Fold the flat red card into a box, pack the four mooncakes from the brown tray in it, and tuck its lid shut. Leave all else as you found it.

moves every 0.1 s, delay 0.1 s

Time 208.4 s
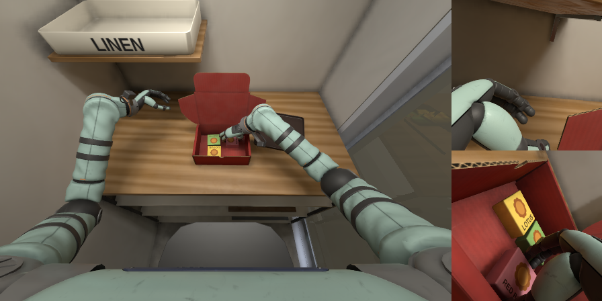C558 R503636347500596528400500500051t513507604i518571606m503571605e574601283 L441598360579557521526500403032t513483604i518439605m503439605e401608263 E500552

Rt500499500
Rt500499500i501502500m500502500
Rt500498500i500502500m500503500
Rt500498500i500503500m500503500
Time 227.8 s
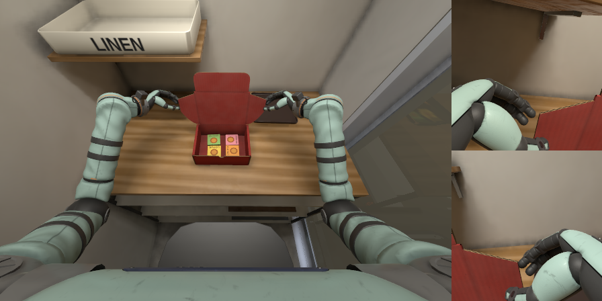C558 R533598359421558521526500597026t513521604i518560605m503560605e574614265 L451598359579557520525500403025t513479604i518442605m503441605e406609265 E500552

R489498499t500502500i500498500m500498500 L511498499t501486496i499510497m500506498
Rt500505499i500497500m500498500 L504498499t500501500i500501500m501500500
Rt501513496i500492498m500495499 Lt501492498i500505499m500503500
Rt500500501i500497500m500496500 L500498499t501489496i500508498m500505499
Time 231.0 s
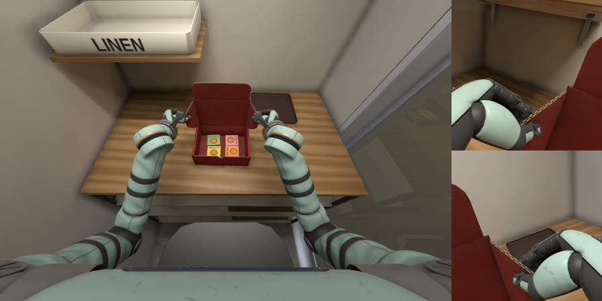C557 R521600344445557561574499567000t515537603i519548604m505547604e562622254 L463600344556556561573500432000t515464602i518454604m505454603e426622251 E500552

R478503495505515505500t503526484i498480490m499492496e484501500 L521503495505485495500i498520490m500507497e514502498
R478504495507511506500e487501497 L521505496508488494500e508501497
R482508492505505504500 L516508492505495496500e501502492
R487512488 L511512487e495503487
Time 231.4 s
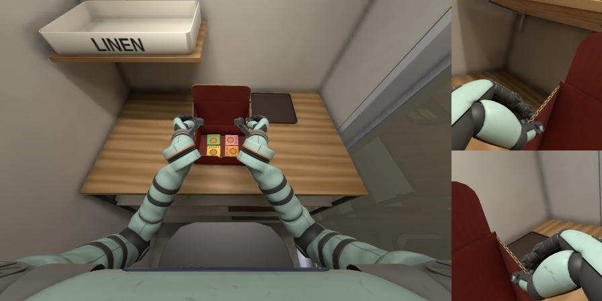C557 R515601341459548577588498548000t517538602i517552605m503549605e555622252 L468601342542548577587502451000t518464602i518449606m504452604e432623249 E500552

R491515486500497502500 L508514486500503498500
R493516486 L506516486500503498500
R494517487499497502500 L505517487499502498500
R496519489499499501500 L504518489499502499500
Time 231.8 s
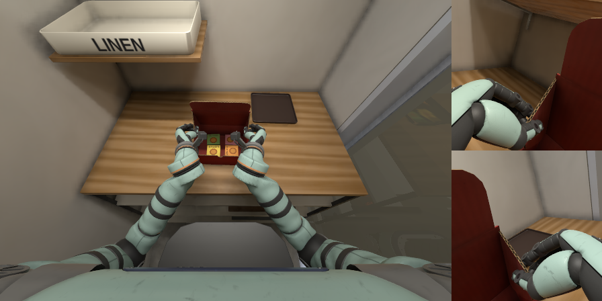C557 R515606335460546579589498546000t517539601i518554606m502550605e556624246 L469607336541546578588501453000t518462602i519448606m504451605e431625242 E500552

R498520491499500501500 L502518491499501499500
R500520493498500501500e508501490 L501519492499500499500e492501489
R502520494498501501500e508501492 L499519493499499499500e492500490
R503519495498501501500 L498517495499498500500e495500490
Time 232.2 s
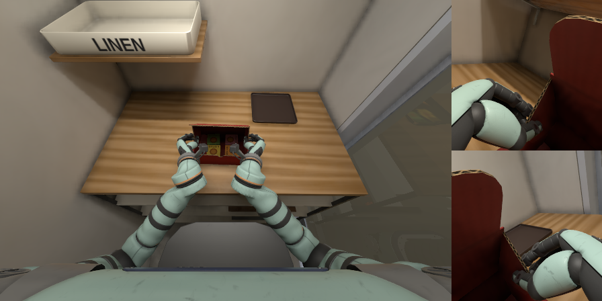C557 R515614331463546580590498543000t517539602i519552606m502549605e558625240 L468615332539546580590501456000t517463602i519449606m504452605e429625236 E500552

R502513498 L499511497
R501505500499499501500t502526484i498479490 Lt502475485i497521489
R500502500 L501500500
hold
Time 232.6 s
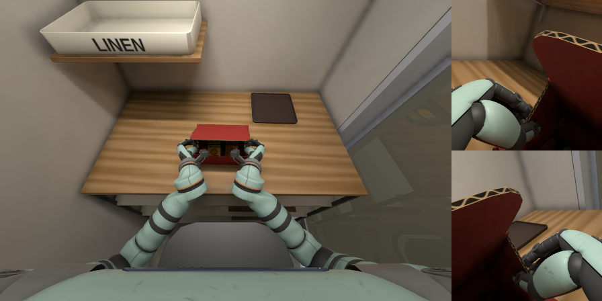C557 R516618330464546581591499541000t516538602i518550605m502548605e560625237 L468619330537546580591501457000t516463602i519451605m504452604e428625233 E500552

hold
R502501500t501519490i500486495m501493497
R504501500t500506498i500496499m500498499 Lt504475484i497520490
Rt500499500i500501500m500501500
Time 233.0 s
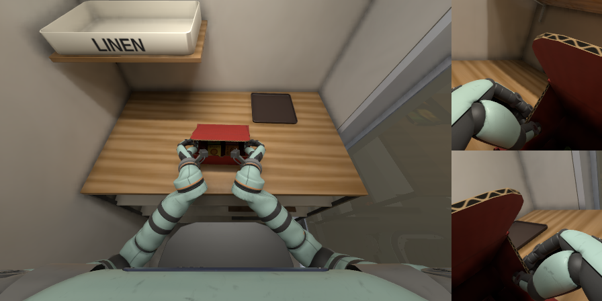C557 R516618330464546581591499542000t516537602i517550605m503548605e560625237 L468619330537546580590501457000t516463602i519452605m504452604e428625233 E500552

R502500500499500500500t500499500i500502500m500502500
Rt500499499i500502500m500503500
R501499498t499499499i500503500m500503500
R503494489t498493500i500505500m500505500
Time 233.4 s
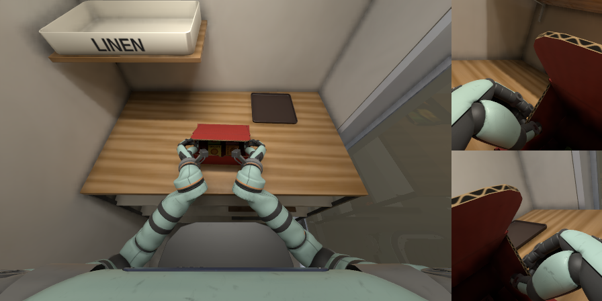C557 R517619330464547581591499542004t517534602i517552605m502550604e560625236 L468619330538547580590501457000t516463602i520452605m505453604e428625233 E500552

R504488481t497492501i500503500m500503500 Lt504474484
R504486480502498497500t497489501i501503500m501504500
R503487483504496493500t497489501m501504500
R503489489505495489500t497490501i501502500m501504501e521498503
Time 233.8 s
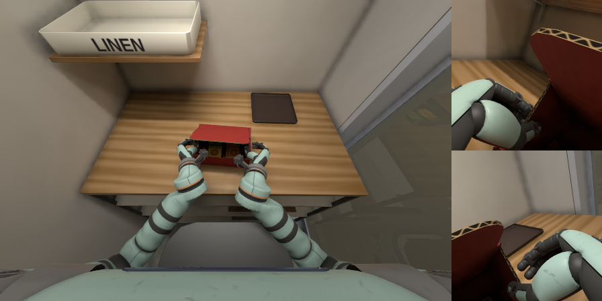C557 R518614323463547580590495544018t514524603i517556605m503555604e562626232 L468619330538547580590501457000t517463602i520452605m505453604e427625233 E500552

R502490494507493486500t499495501i500503500m500504501
R501489495508492485500t500500501 Lt505474484
R501489495508493485500t500501500i500503500m500503500
R501489495507493484500
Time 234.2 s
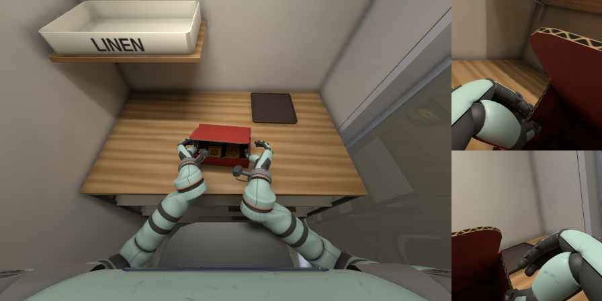C557 R519610320465546582582472551028t512518605i517559605m503559605e572624234 L468619330538547580590501457000t517463602i520452605m505453604e427625233 E500552

R501489495507492484500t500498500i500503500m500502500e527491514
R501489495508492485500m500502500
R501490495508492485500i500502500m500502500 Lt505474483
R501489495508492485500
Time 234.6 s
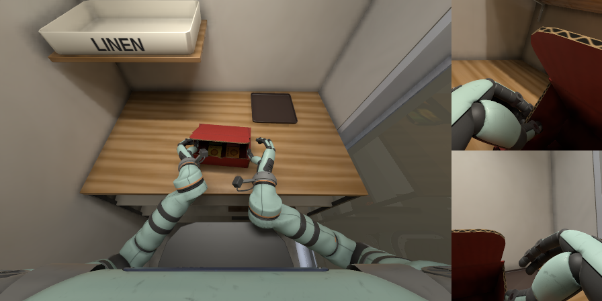C558 R520606318466545583566448555032t512517605i518562605m503561605e582620239 L468619330538547580590501457000t517463602i520452605m505453604e427625233 E500552

R500489496508492484500t500498500i500501500m500502500
R499489497507492484500i500501500m500501500e522485517
R499489497507492485500t500498500i500502500m500502500e521483518
R499489497508493485500m500501500e520483517
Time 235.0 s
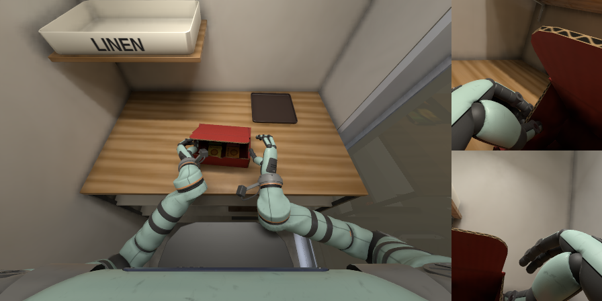C558 R520601317467543584544429554035t512516605i518563605m503563605e593614245 L468619330538547580590501457000t518463602i520452605m505453604e427625233 E500552

R499489497508493484500t501498500m500501500
R498489497507492484500i500501500m500501500
R498489497508492485500i500501500 Lt505473483
R499489497508492485500t500499500i500501500m500501500
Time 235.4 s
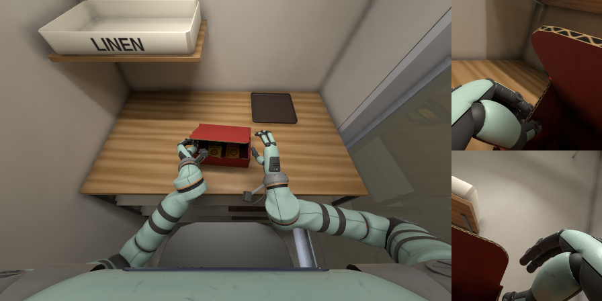C558 R519597316468541585519415549038t513514605i518564605m503565605e601606252 L468618330538547580590501457000t518463602i520452605m505453604e427625233 E500552

R499490497507493486500
R499494498504495491500
hold
R499498499
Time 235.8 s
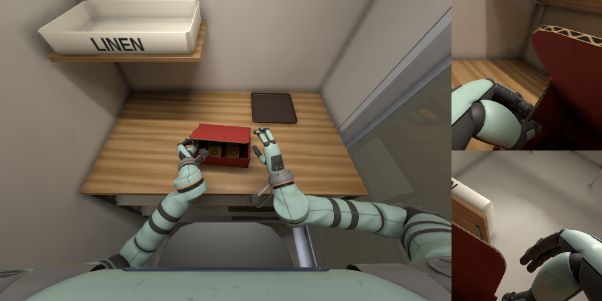C558 R519594315467540586500409542039t513513605i518565605m503565605e607599257 L468618330538547580590501457000t518463602i520452605m505453604e427625232 E500552

Lt506473482i496520491
R498498499500501500500t500502500i500498500m500498500e497500503
R488499497500502500500t500506500i500497500e485511506
R476499495500504500500t500503500i500498500m500498500e472523506
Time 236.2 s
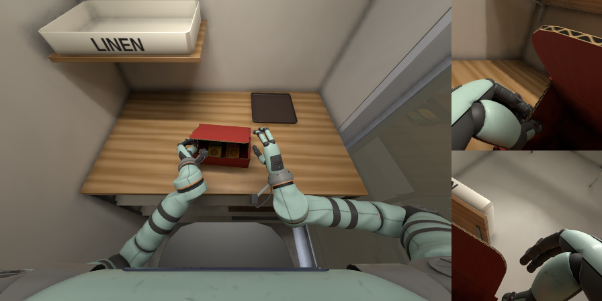C557 R518594315468540586500409542038t513514605i518564605m503565605e607599258 L468619330538547580590501457000t518463602i519452605m505453604e427625233 E500552

R471498495500504500500t500503500i500499500e465526506
R471498496500503500500t501512498i500492499m500495499e466521506
R473499498500502500500t500502500i500498500m500498500e470516507
R476499500t500504500i500496500m500495500
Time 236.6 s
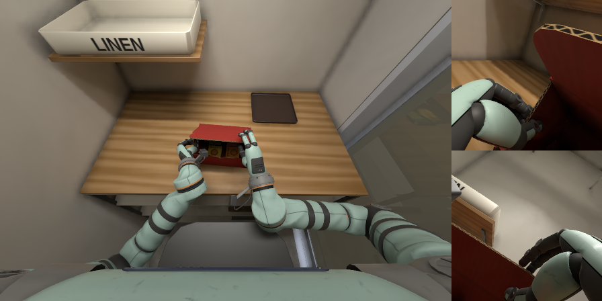C558 R506594313473540588503409542026t513522604i518559605m503561605e593608260 L468618330538547580590501457000t519463602i519452605m505453604e427625233 E500552

R480498500t499501501i500497501m500496501
R484498499m500495500
R491498499t500503499i500498499m500498499 Li498519491
Rt501512497i500493498m500495499
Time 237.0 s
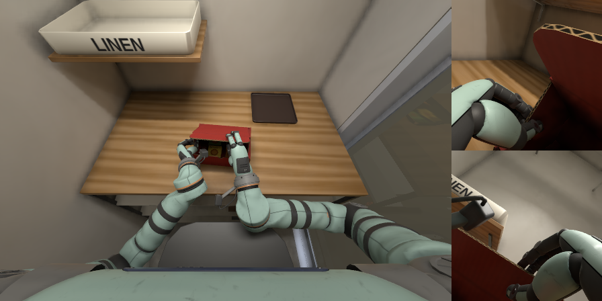C558 R498594314473540588503409542020t513524605i518556606m503556605e583613262 L468619330538547580590501457000t519463602i519452605m505453604e427625233 E500552

Rt500500499i500499500m500498500
Rt500499501i500500501 Li500517492
Rt499498501i500502501
Rt501510497i500494498m500497499
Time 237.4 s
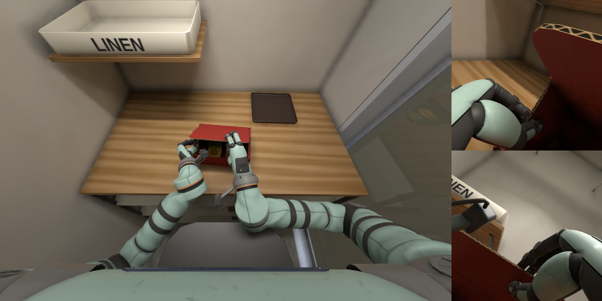C558 R498594314473540588503409542015t513526604i518554605m503554605e582613262 L468619330538547580590501457000t519463602i514453605m505453604e427625233 E500552

Rt500501500i500498500m500499500 Li503515494
Rt501510497i500492498m500496499
Rt499495502i500501501m500499501
Rt500502500i500498500m500499500 Lt503473482i499517492
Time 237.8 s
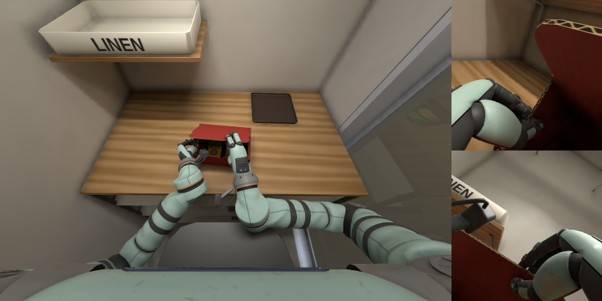C558 R498594314473540588503409542005t513533603i518550604m503551605e582613262 L468619330538547580590501457000t521463602i518452605m505453604e427625233 E500552

Rt501511496i499492497m500496499
R500498498t503526487i499482492m501490496
Ri499483492
Rt501514494i499487495m500495498
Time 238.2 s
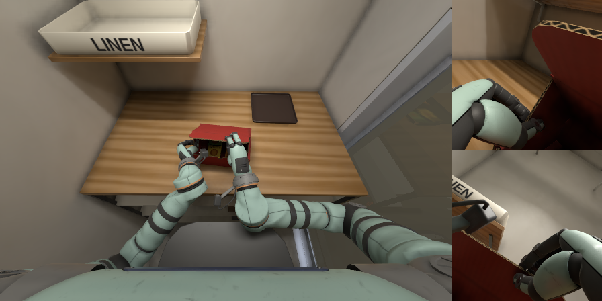C558 R498594314473540588503409542000t514538601i518548604m504548604e582613262 L468619330538547580590501457000t521463602i514453605m504453604e427625232 E500552

Rt502515493i500486494m500495498 Lt501473482i502515493
Rt504525484i501479489m500491495
Rt504527482i500478488m500490495
R500498499t504528481i498477487m500489494
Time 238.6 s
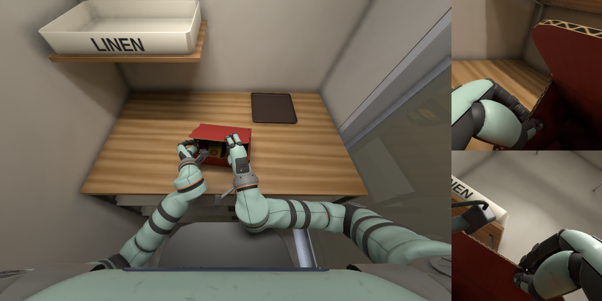C558 R498594313473540588503409542000t514538602i518548604m504547604e582613262 L468619330538547580590501457000t520463602i514453605m504453604e427625233 E500552

R500499498501500500500t504528482m501489495
R500503496507500499500i499476487
R500506495513500499500e505497502
R500508494515500499500e504497503
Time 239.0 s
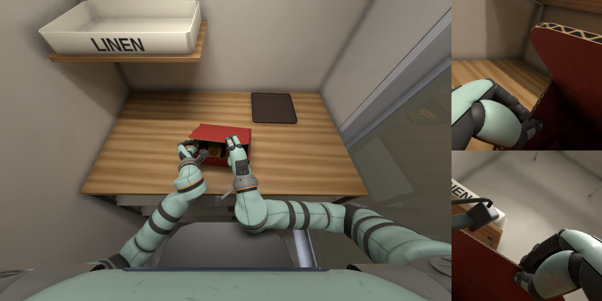C558 R498595313473533590502406535000t515539601i518548604m505547604e583613262 L468619330538547580590501457000t520463602i514453604m504453604e427625232 E500552

R500509494515500499500e502498501 Lt501473482
R500510495515500499500e501499501
R500511496515500498500
R500511497514500498500t503526483i499475486m498488493
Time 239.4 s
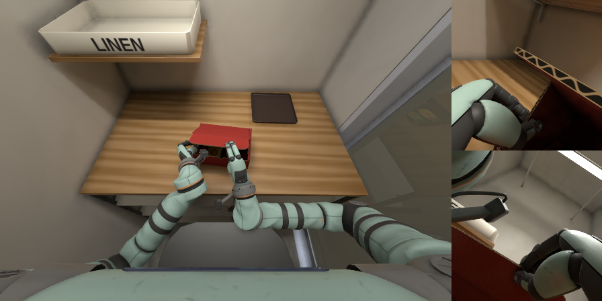C558 R498598311474512596501401513000t515539601i517548605m506547604e584612263 L468619330538547580590501457000t519463602i514453605m504453604e427625232 E500552

R500511498512500499500
R499513500509500499500
R500513501505500499500 Lt501473482i503517493m500509495
R500508501502500500500
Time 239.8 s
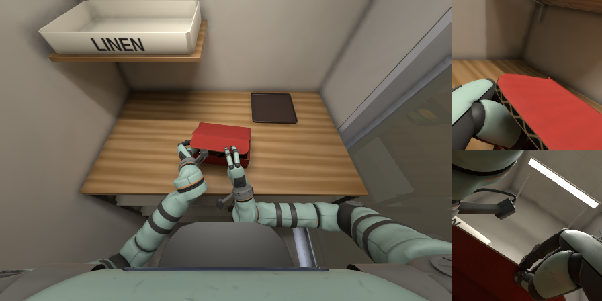C557 R498603310473496596499400495000t514539601i517548605m500547604e583612263 L468619330538547580590501457000t518462602i514452605m504452604e427625233 E500552

R500503501
hold
hold
L498498499t501479488i503515494m500507497
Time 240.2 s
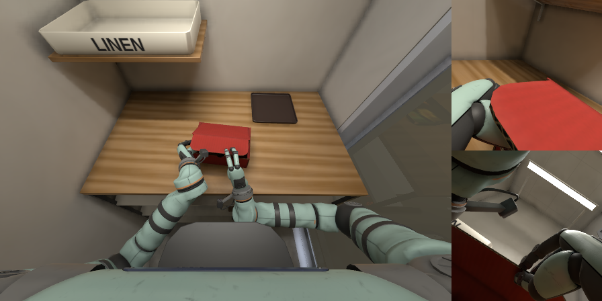C557 R498604310473494596499400494000t514539601i517548605m500547604e582613263 L468619330538547580590501457000t517462602i513452605m504452604e427625233 E500552

L496498499t500492497i501505499m500503499
Rt503526483 Lt500501500i499500500m500499500
Li499498500m500498500
Lt500500499i499497500m500497500
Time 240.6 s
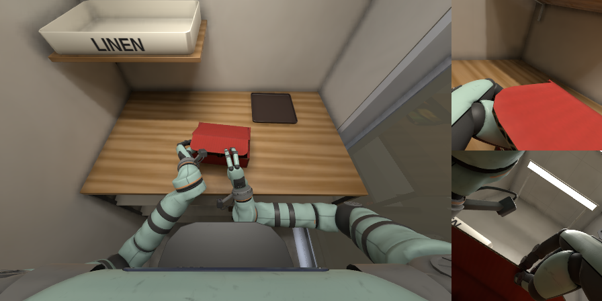C557 R498604311473494596499400494000t513539602i517548605m500547604e582613263 L467619330538547580590501457001t517465603i514452605m504452604e427625233 E500552

L499498497t501500499i499497500m500496500
L496496489t500505500i499494500m500494501
L492494481t498508501i501495500
L489492485499504500500t496509501i503496500
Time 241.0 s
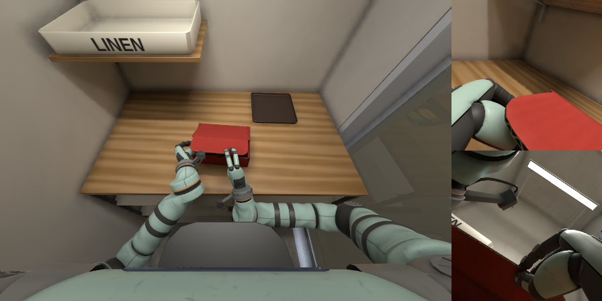C558 R498604311473495596499400494000t513539602i517548605m500547604e582613263 L466618327538547580590501457011t517470603i513447605m503447605e426625231 E500552

Rt502526484m504487493 L487491494498509501500t495508501e471494500
L486490504497514502500t497504501m500499500
L485490510497517503500t499501500i502500500
L485489512497518503500t500499500i502500500
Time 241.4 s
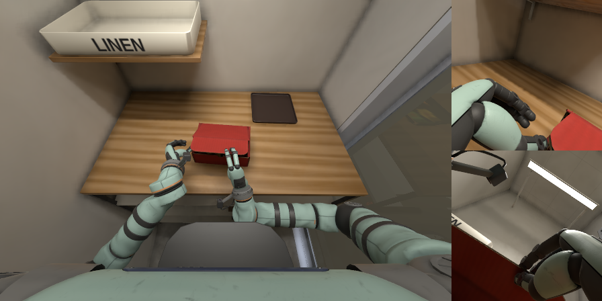C557 R498604311473495596499400494000t513539602i517548605m501547604e582613263 L460615326549550571582501443021t513478604i516444605m504445605e415623230 E500552

L485489513497518502500e451475522
L485489513497518502500
L486489513497518503500
L491491516499517506500t500496499i500503499m500502499
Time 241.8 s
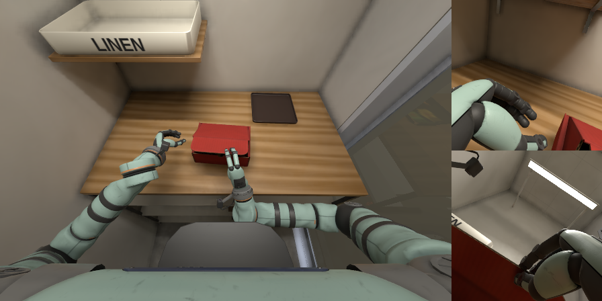C557 R498604311473495596499400495000t513538602i517547605m501547604e582613263 L454611331564555553563501422021t513477604i518445605m503444605e394612238 E500552

L496494519502516508500t500498500i500501500m500501500
L500496521503516508500t500495499i500503499m500502499
L502498522504516509500t500500501i500500501m500501501
L502498522505515509500t500497500i500502500m500501500
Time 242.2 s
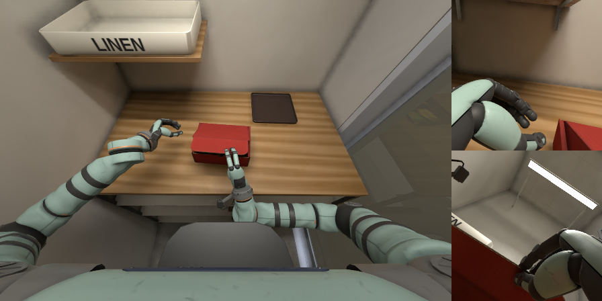C557 R498604311473495596499400495000t513538602i517547605m501547604e582613263 L453609340569562537541509409015t513474604i518447605m503446605e382599249 E500552

L502498522504515509500t501491497i500506498m500503499
L503498521504515509500t500498500i500501500m500501500
L506498520504515510500t500502501m500501501
L511499518504515510500t500501501i500499501m500500501e500471530
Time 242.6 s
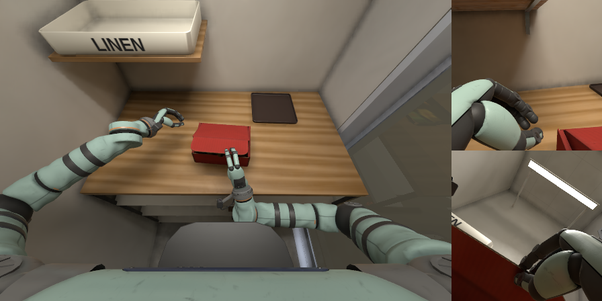C558 R498604311473495596499400495000t513538602i517547605m501547604e582613263 L454610349567570526517519403009t513470603i518450604m503448605e378587260 E500552

L515499516504516509500t500502501i500500501m500501500
L517500514504516509500
L518500514505515509500
L519500514505515509500t499500500i500501500m500501500
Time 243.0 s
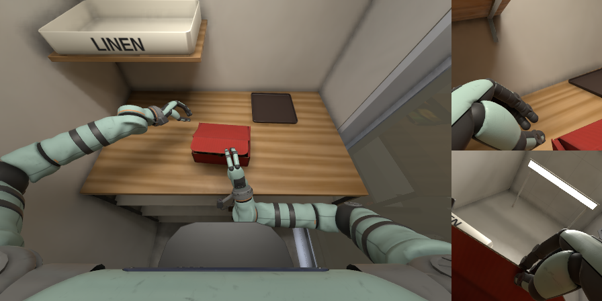C558 R498604310473495596499400495000t513538602i517547605m501547604e582613262 L460610356561577515491526404012t513473604i518449606m503448605e379575273 E500552

L519500514504515510500t500499500i500502500m500502500
L518500514504516510500t500496499i500504499m500501500
Ri499475485m503487492 L517499514504515510500t500498500i500502500m500502500e525463531
L517499511505514510500t500496499i500503499e523487521
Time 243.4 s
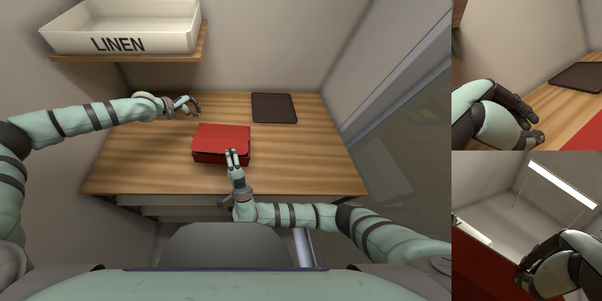C558 R498604310473495596499400495000t513538602i517547605m501547604e582613262 L468611363553585507465529411008t513471604i518451605m504450605e387560287 E500552

L520501505505515510500t500499500i500501500m500502500e520508514
L522502500504516510500t500497499i500503499m500501499e519515511
Rt501526483m501488493 L523502498504516509500t500500501i500500501m500502500e520512511
L524502497504516509500t500498500i500501500m500501500e521508511
